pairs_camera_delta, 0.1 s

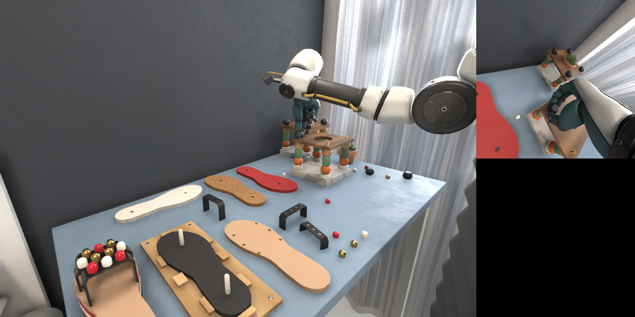R 198 -85 809, 3 95 32, 32 -31 89, 18, tips 15 30 124, 24 64 125, 6 63 124, -10 41 57, -22 41 52. Base. Camera 346, -4 -94 -33

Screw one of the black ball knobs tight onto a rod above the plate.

position x=+1 y=+1 z=+1 rotation rx=+1.4 ry=+27.4 rz=+9.3 grip=-16 thumb thumb_x=+1 thumb_y=+17 thumb_z=-5 index index_x=-1 index_y=-9 index_z=-2 middle middle_x=+0 middle_y=-6 middle_z=-2 ring ring_x=+0 ring_y=+2 ring_z=-1 little little_x=+0 little_y=+0 little_z=+0 | base forward=+0 left=+0 turn_left=+0.0
